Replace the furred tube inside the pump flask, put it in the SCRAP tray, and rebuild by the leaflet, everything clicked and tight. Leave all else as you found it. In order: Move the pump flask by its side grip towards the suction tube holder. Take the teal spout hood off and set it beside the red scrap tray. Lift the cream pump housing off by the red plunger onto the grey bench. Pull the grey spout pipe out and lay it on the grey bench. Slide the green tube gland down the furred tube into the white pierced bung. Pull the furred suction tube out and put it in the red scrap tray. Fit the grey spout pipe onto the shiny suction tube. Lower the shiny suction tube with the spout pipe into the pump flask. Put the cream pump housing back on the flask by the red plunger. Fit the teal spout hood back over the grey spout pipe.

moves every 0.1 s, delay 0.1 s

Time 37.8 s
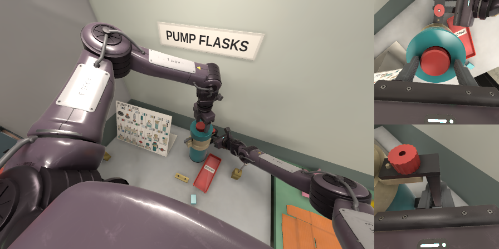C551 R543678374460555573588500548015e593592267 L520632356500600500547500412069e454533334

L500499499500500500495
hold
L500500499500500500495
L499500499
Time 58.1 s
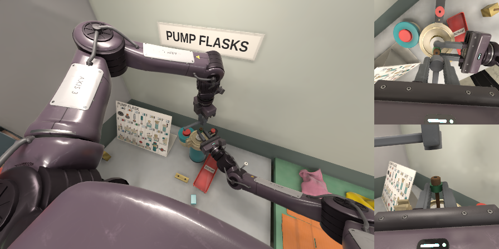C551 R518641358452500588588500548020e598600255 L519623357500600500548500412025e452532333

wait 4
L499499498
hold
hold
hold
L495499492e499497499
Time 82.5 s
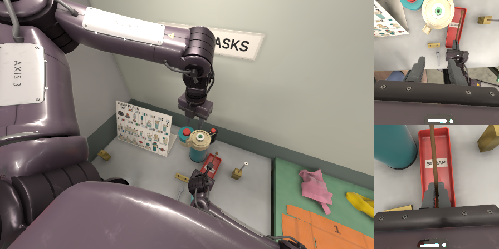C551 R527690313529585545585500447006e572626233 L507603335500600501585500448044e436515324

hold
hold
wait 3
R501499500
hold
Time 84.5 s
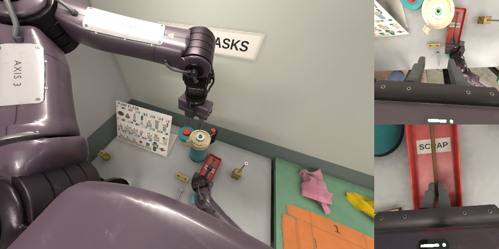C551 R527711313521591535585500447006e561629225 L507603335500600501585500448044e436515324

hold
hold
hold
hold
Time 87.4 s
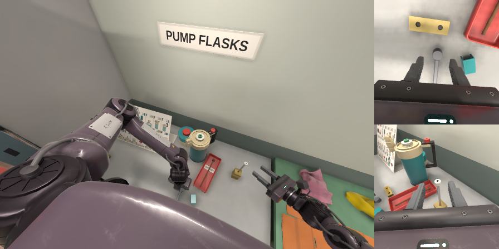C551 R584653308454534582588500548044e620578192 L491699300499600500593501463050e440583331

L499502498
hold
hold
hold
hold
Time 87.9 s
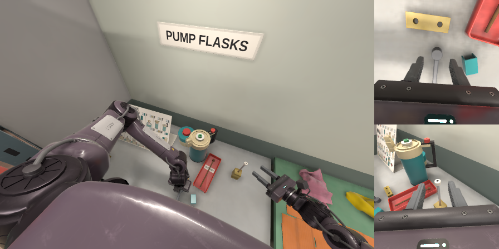C551 R584653308455534582588500548044e620578192 L491701299500600500593500463050e440585331

R498499499 L498500501
R497500499
hold
R498499500
hold
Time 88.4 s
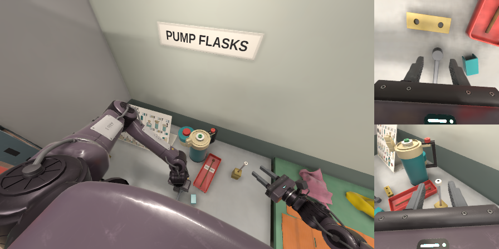C551 R583653308455534582588500548044e620578192 L490701299500600500593500463050e440585331

hold
R496503504 L499507500
R494508510500500499500 L500515499
R491512516 L500519498500499500500
R490513520 L500520499e502514493
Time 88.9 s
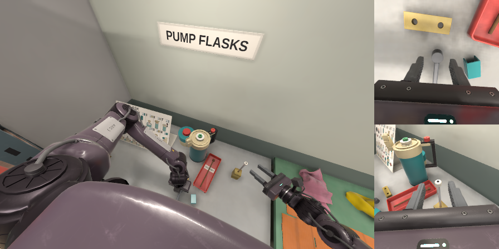C551 R582655311455534582588500548044e619581193 L491706299500600500593500463050e441586330

R489512519 L499520499e497517490
R490509516 L499517499
R491506514500501499500 L499509499
R493505511
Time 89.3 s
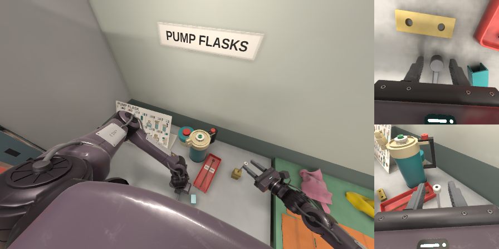C551 R578661319455534582588500548044e616591198 L491714299500600500593500464050e441593326

R496502506
R498500501
L499500500
R499499499500500500492 L499500500500500500492
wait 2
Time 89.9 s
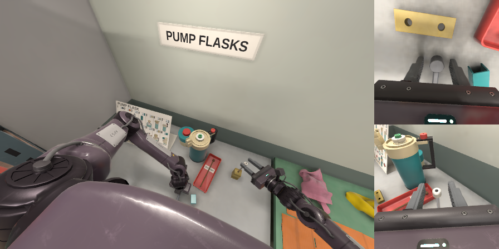C551 R576662322455534583588499548044e615594201 L491714299500600500593500463050e441593326

hold
R499499499500500500492
L499499499500500499492
R499500499500500500492
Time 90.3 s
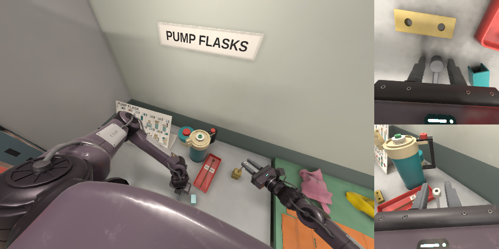C551 R576662322455534583588500548030e615594201 L491714299500600500593500463042e441593326

L499500500500500500492
R499499499500500500492
R499499499 L500500499500500500492
R499499499501500500493
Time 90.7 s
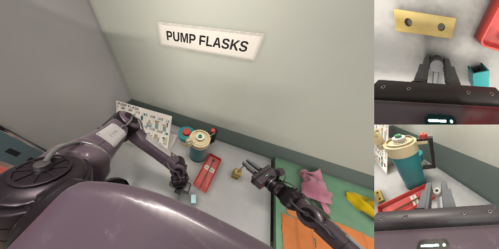C551 R576662321455534583588500548017e615594201 L491714299500600500593500463026e441593326

L499500499500500500492
R499499500500500500493
R499499500
hold
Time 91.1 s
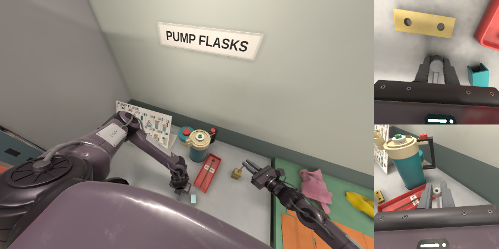C551 R576662321455534583588500548015e615594201 L491714299500600500593500463025e441593326

hold
R499492499 L499492500
R499483499 L499482500
R498472499 L499469500
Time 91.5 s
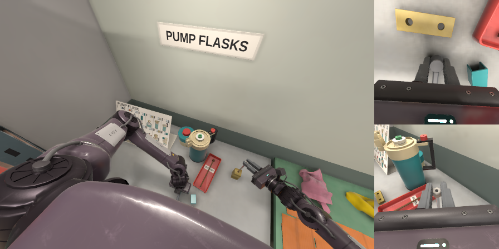C551 R577660321455534583588500548015e615594200 L491712299500600500593500464025e441593326

R498463499 L499459501
R497457500 L501450505500501500500
R494455502 L502446510500502500500
R489454506 L503445516500504500500e493467510
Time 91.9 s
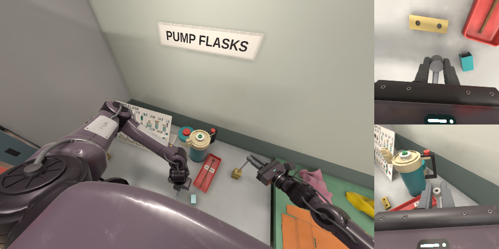C551 R576643322455534583588500548015e619585197 L491693300501600500593500463025e435584330

R484456509 L503445521500506501500
R479459512 L504446525500507501500
R476461514 L504447526500507501500
R473463515 L505447527500507500500
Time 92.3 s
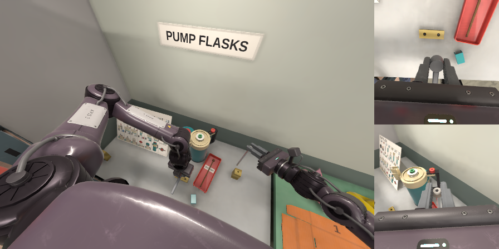C551 R569625326455534583588500548015e621580198 L493669310500600500589500454025e431570333

R473464516 L505449528500507500500e497463502
R472464517 L505452533500507500500
R472465517 L506456538500508500500e501458499
R471466517 L507463543500510501500e508458499
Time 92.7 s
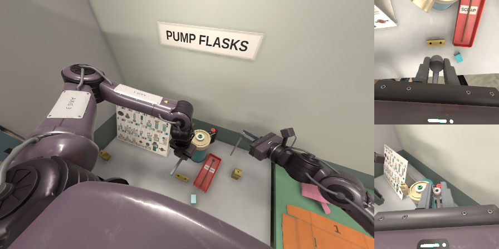C551 R557609334455534583588500548015e621585206 L496647324500600500584500445025e428555334

R470468518 L509470549500512501500e512465499
R468473519 L509479553500514500500e513479500
R465478521 L509486556500516499500e517489502
R462485522 L507495557501516500500e522495504
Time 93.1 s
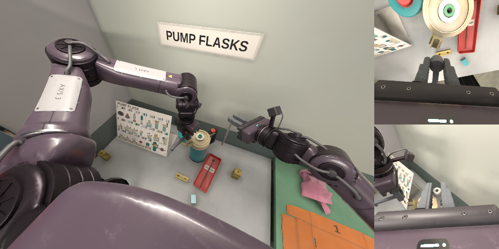C551 R543597343455534583588500548015e618592223 L500635346500600500571500430025e432540333

R461490524 L507499557501515500500
R461495523 L507501551501513500500
R463500521 L507502544501512500500
R469505518 L505502532501509500500
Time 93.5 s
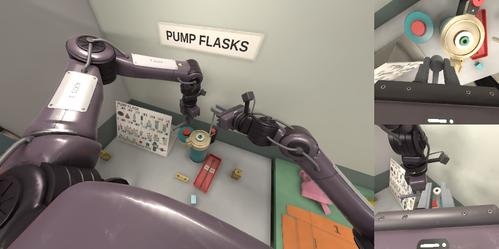C551 R527593353455534583588500548015e609597242 L504635370500600500555500416025e442539334

R476508514 L503500520501506500500
R485511507 L501499508
R494513501
R499509498
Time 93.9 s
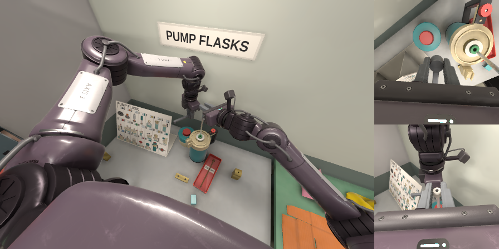C551 R518598359455534583588500548015e602600250 L505636378500600501548501412025e449540335

hold
hold
hold
R500499499
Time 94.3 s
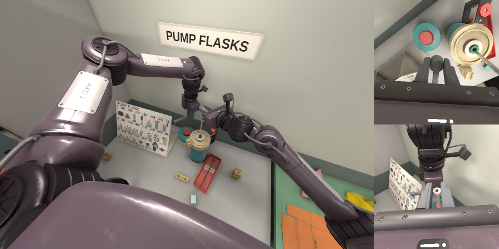C551 R517600359455534583588500548015e601601250 L505636378500600501548501412025e449540335

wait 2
R501498498 L501499497
hold
R501499498
hold
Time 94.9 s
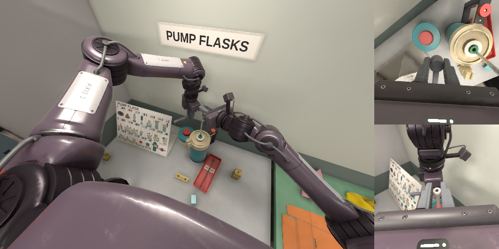C551 R518599359455534583588500548015e602601250 L505636378500600501548501412025e449540335

hold
R500503498
R501507497
R501508498
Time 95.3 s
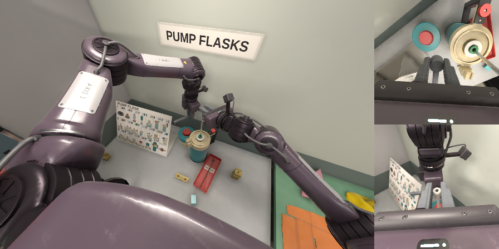C551 R518600359455534583588500548015e602601249 L505636378500600501548501412025e449540335

R501507498
R500507498
R500507498
R501509498500500499500
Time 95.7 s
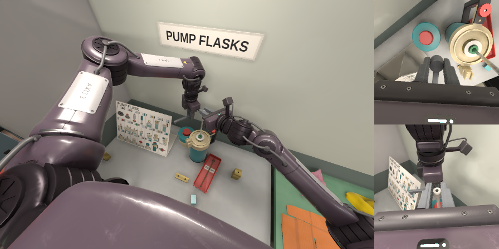C551 R518604358455534583588500548015e602602248 L505636378500600501548501412025e449540335

R501510498
R500508498
hold
hold
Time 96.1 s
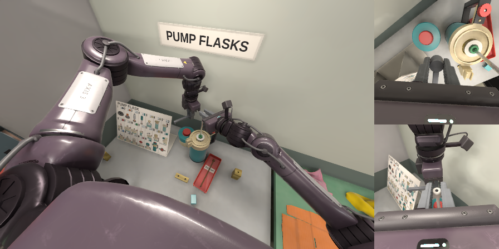C551 R518606358455534583588499548015e602603247 L505636378500600501548501412025e449540335

hold
R501509498
R501518499
R500528499
R500535499
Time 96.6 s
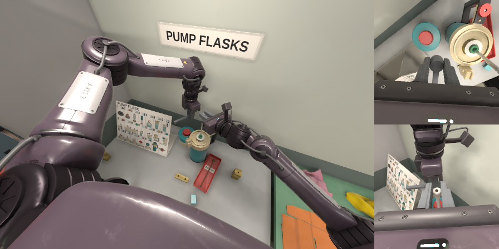C551 R518609358455533583588499548015e602604246 L505636378500600501548501412025e449540335

R500539499
R500539499
R500538499
R500538499
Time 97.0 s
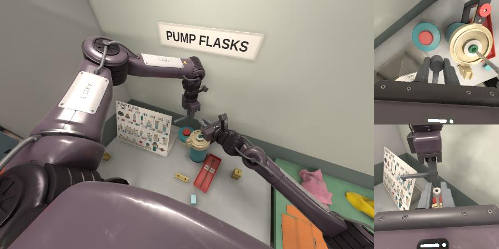C551 R518624359455533583588499548015e600607243 L505636378500600501548501412025e449540335

R500539499
R501538499
R501536499
R500531499
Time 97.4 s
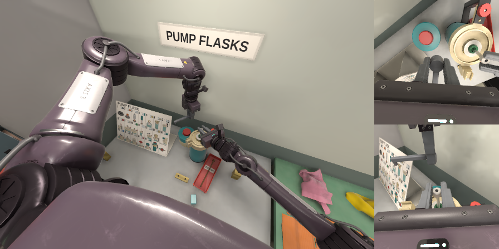C551 R518639359455533583588499548015e597611241 L505636378500600501548501412025e449540335

R500524498
R501517498
R501514498
R500513497
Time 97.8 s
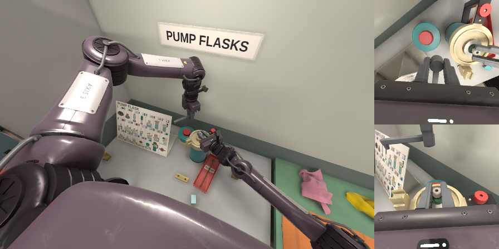C551 R519649359455534583588499548015e595612241 L505636378500600501548501412025e449540335

R500513497
R501514497
R501515497
hold
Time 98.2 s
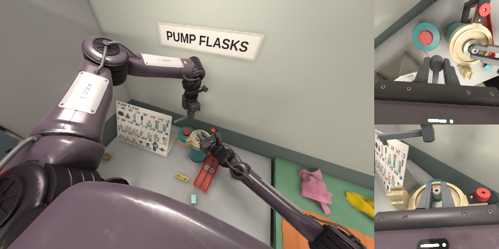C551 R519651360455531584588499548015e594613241 L505636378500600501548501412025e449540336

hold
hold
hold
R501510497
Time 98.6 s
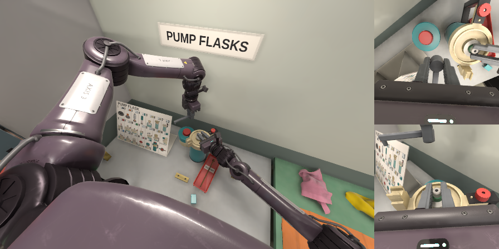C551 R519651360455531584588499548015e594613241 L506636378500600501548501412025e450540336

R501506498
R500502499
R500498499
hold
